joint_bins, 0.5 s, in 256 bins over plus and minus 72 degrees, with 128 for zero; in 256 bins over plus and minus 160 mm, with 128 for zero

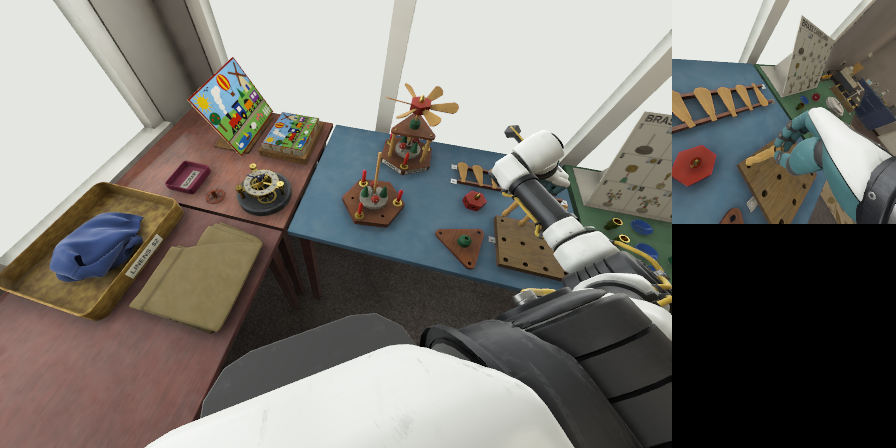R joints 1 58 79 15 -83 91, 335 -708 166, 0 -9 -100, -9 -99 9, 3, tips 15 39 124, 24 56 125, 6 58 126, -10 40 60, -21 39 54. Torso joints 442. Base. Camera 57 -30 732, 52 -18 -83, -32 -95 0

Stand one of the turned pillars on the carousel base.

130 127 137 128 130 113 0 128 128 128 128 128 128 128 128 128 128 129 128 128 129 126 128 128 128 128
